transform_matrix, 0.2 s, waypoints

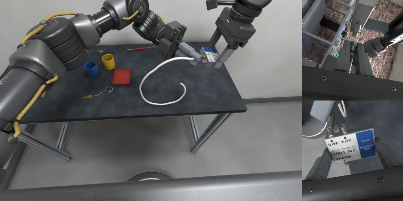R 491 -228 1044, -1 22 -98, 100 -1 -1, 74. L 468 -159 1054, -70 -69 -16, 0 -23 97, 10. Camera 122 -4 1343, 57 -3 -82, -6 -100 0
right matrix: 0.006 1.000 -0.005 0.491 0.976 -0.005 0.216 -0.228 0.216 -0.006 -0.976 1.044; gripper: 0.074
left matrix: 0.709 0.002 -0.705 0.468 -0.687 -0.225 -0.691 -0.159 -0.160 0.974 -0.159 1.054; gripper: 0.010

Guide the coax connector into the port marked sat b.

right matrix: 0.006 1.000 -0.005 0.491 0.976 -0.005 0.217 -0.228 0.217 -0.006 -0.976 1.045; gripper: 0.065
left matrix: 0.710 0.002 -0.705 0.467 -0.686 -0.226 -0.691 -0.159 -0.161 0.974 -0.159 1.053; gripper: 0.000
